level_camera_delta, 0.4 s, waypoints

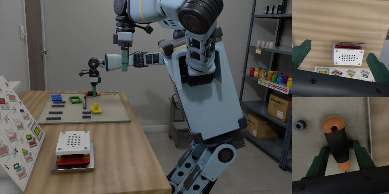R -325 475 1762, 1 100 0, -20 1 98, 49. L -69 154 994, 0 100 0, 3 0 -100, 110. Base. Camera 491, 1 26 96, 100 -5 0

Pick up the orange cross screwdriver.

R500500500500499500466 L500500500 B500500500
